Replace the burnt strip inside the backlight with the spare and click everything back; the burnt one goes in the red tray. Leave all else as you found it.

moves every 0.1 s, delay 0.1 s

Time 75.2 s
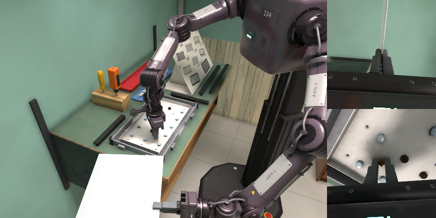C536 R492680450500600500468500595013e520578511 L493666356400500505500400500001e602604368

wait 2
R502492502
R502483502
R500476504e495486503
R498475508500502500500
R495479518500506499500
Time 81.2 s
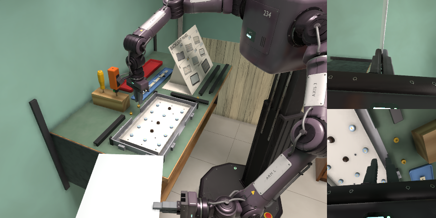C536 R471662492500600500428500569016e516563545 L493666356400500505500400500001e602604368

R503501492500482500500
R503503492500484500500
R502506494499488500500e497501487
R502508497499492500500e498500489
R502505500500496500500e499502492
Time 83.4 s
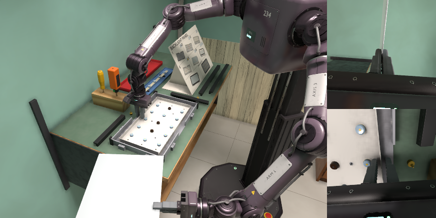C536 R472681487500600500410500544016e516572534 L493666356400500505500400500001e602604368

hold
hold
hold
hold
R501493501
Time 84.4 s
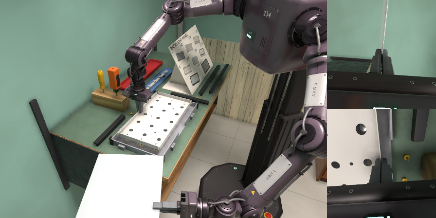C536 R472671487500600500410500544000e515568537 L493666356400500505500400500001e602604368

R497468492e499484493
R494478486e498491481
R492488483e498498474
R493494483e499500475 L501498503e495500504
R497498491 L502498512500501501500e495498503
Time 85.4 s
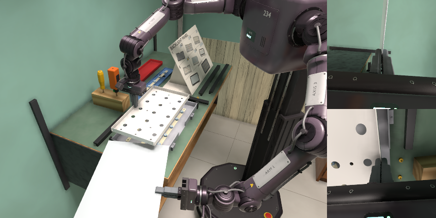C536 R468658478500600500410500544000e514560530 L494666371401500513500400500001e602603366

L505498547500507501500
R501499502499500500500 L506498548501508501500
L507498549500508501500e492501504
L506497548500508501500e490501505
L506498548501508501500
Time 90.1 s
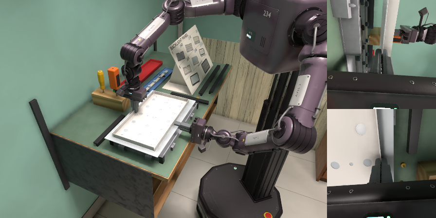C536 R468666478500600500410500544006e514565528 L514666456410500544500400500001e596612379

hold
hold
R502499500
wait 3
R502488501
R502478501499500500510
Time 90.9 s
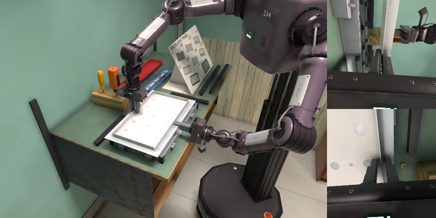C536 R468666478500600500410500544016e514565528 L514666456410500544500400500001e596612379

R501475501
R502478501 L501498499
R506486500 L497498491
R511495500 L491498481
R516499499 L486498471
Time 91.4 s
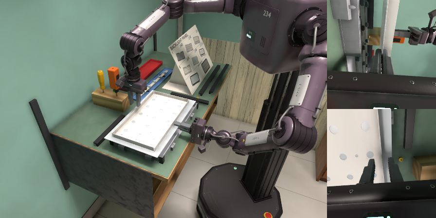C536 R469655478500600499410500544026e514559532 L513666455410500544500400500001e596612378

R521500498 L483498463501499501500
R526500498e499499507 L483498459
R529500498e500497507 L484498459500498501500
R530499499 L486498458500497501500
R530499498 L488498457500496502500
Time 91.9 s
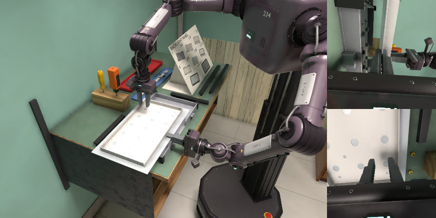C536 R481655477500600500410500544026e514558538 L504666435410500543500400500001e597606372

R527500499 L491499456500495502500e503495495
R522500499 L493498455501493501500e503495495
R516500500 L493498455501493501500
R512500500 L495498455500493501500
L496498455500492501500
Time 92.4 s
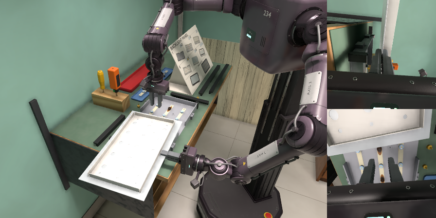C536 R493656476500600500410500544026e515559542 L498666409406500534500400500001e599603368

L496498455500492502500
R501499501 L496498456500493502500
L496498456500493501500e500498500
L496498455500492501500
L496497455500492501500
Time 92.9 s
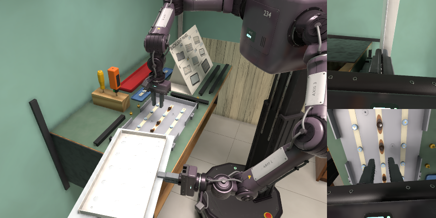C536 R495656476500600500410500544026e515559542 L496666384402500520500400500001e602602366

L497498456500493501500
L496497457500493501500
L497497467500494501500
R501501501 L499497477500496502500
R501510502 L500498490
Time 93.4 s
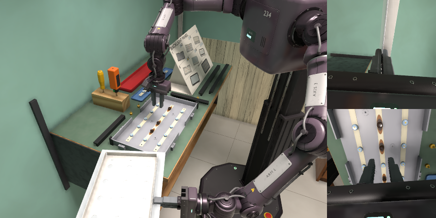C536 R495656476500600500410500544026e515559542 L493666360400500507500400500001e602604367

R501519502 L500497499500499501500
R501521502
R501519501500500500500 L501496501
R501512502
hold
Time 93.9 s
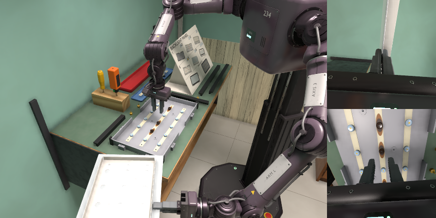C536 R495665476500600500410500544026e515564540 L493666357400500505500400499001e602604368

R501499501
hold
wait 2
R501499502 L501497503
L501496503
hold
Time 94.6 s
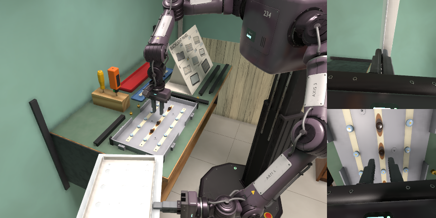C536 R495666476500600500410500544026e515565540 L493666357400500505500400499001e602604368

hold
hold
R501508502
R501517502
R501525501
R501529501e501514488
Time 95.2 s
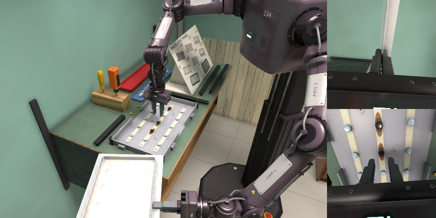C536 R495669476500600500410500544026e515567539 L493666357400500505500400499001e602604367

R501525502
R501517501
R501509502 L501497502
hold
hold
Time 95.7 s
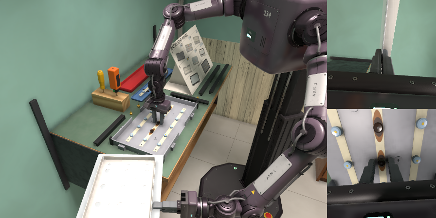C536 R495681476500600500410500544026e516572536 L493666357400500505500400499001e602604368

R501499501500500500474
hold
hold
hold
hold
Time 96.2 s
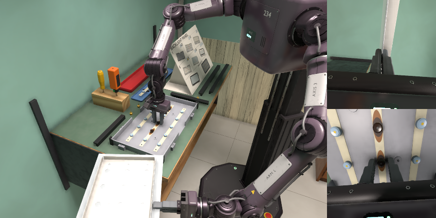C536 R495681476500600500410500544019e516572536 L493666357400500505500400499001e602604368

hold
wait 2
R501491501
R501482501
R501473502
R501469504
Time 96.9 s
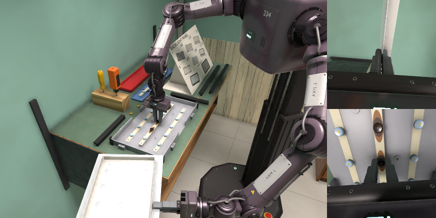C536 R494677476500600500410500544014e515571537 L493666357400500505500400499001e602604368

R498471510500497500500
R496479519500494500500
R492485531500490500500e502485521
R489489542500486500500e504485526
R487494548500484500500e509489532
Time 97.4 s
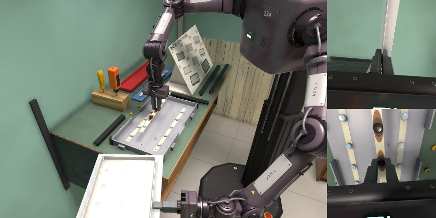C536 R492665484500600500406500535014e516562546 L493666357400500505500400499001e602604367

R486497552500484499500e510491530
R486499553500484500500
R486499552500484500500
R487499552500485500500
R487499552500487500500
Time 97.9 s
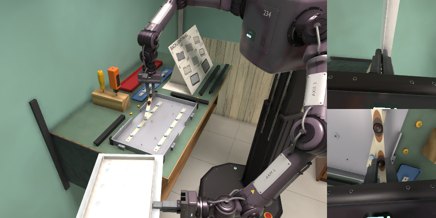C536 R484663512500600500400500505014e522557565 L493666357400500505500400499001e602604368

R489499552501490500500e511495518
R489499553501493501500e511494517
R490499552
R491499553500502500500
R491499553500507500500
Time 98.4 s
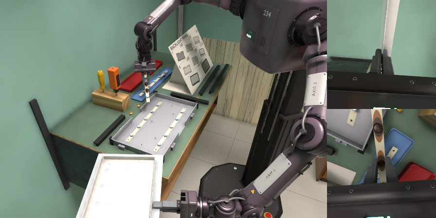C536 R477663540500600500401500488014e530555577 L493666357400500505500400500001e602604368

R492500552500511500500
R492500552500515500500
R492499553501518501500
R492499552501518501500
R493500551500517500500
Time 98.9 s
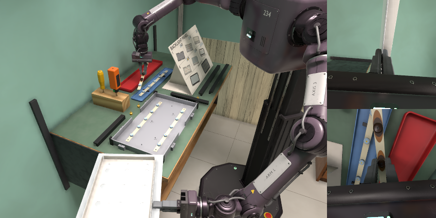C536 R471663570500600500401500512014e536557584 L493666357400500505500400500001e602604368

R493503548500517500500
R493507543500515500500
R495512534501512501500
R497517524501508501500
R499525513501504500500
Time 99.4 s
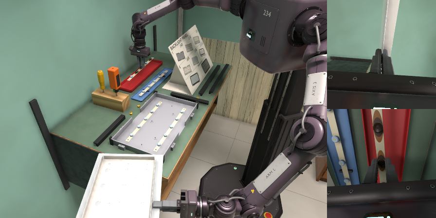C536 R467667595500600500409500540014e533562580 L493666357400500505500400500001e602604368

R501530505500502500500
R502526500
R502518499
R502508499
hold
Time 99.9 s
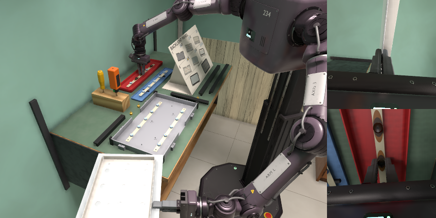C536 R466681599500600500410500544014e529574571 L493666357400500505500400500001e602604368

hold
hold
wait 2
R502499500500500500514
R502499500500500500510
hold
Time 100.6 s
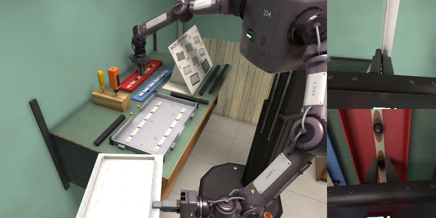C536 R466681599500600500410500544014e528575570 L493666357400500505500400500001e602604368

R503499499
hold
hold
hold
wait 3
R503498498
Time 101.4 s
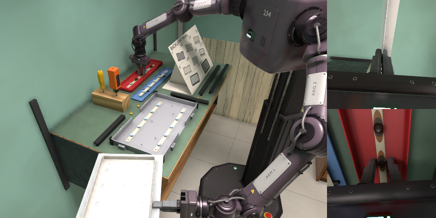C536 R466681599500600500410500544024e528575571 L493666357400500505500400500001e602604368

hold
R503498499
hold
hold
R502489499
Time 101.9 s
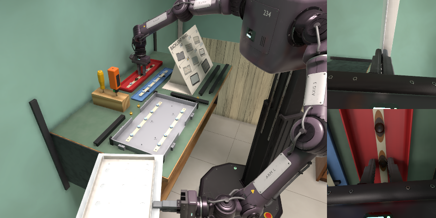C536 R467681598500600500410500544024e529574572 L493666357400500505500400500001e602604368

R502478499
R503469499
R505464497
R508465493
R511471489
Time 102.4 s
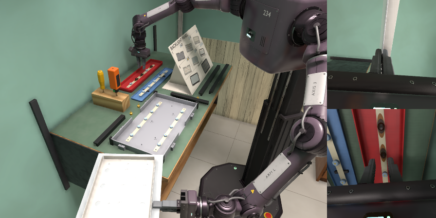C536 R467667598500600500410500544024e532565579 L493666357400500505500400500001e602604368

R515478483500501500500
R519485478
R524491472500501500500
R528495467e518494514
R530499465500501500500
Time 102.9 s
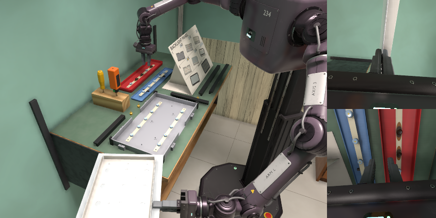C536 R477658586500600500411499545024e544558591 L493666357400500505500400500001e602604368

R528503466499502499500
R521507476
R512508486
R506506494500500500500
hold
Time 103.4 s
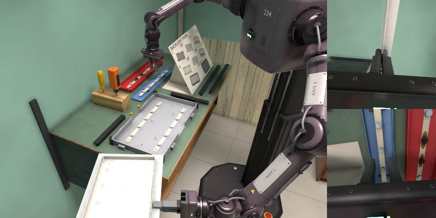C536 R488661573500600500412500547024e550558595 L493666357400500505500400499001e602604368

R502499500
hold
hold
hold
R500499500
R500500500
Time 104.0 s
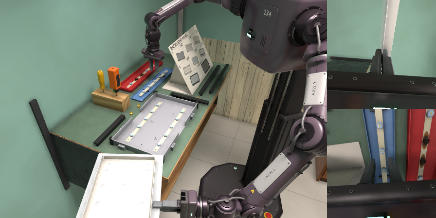C536 R488662572500600500412500547024e550558595 L493666357400500505500400500001e602604368

hold
hold
hold
R501508501
R501519501
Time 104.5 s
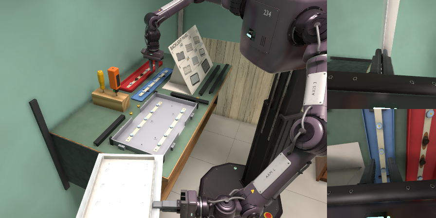C536 R487662572500600500412500547024e550558595 L493666357400500505500400500001e602604368

R502529501
R501533501
R501528501
R502519500
R502509500
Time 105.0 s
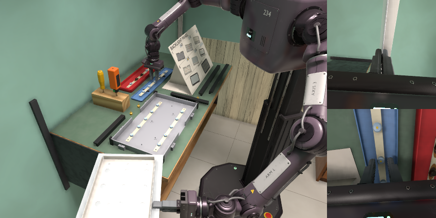C536 R487678573501600500412500547024e544562591 L493666357400500505500400500001e602604368

hold
hold
R501498499500500501476
hold
R501499500
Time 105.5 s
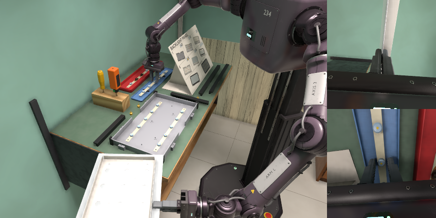C536 R488679573500600500412500547024e544563590 L493666357400500505500400500001e602604368

hold
hold
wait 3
R501489500
R501477500e503491504
R500467499
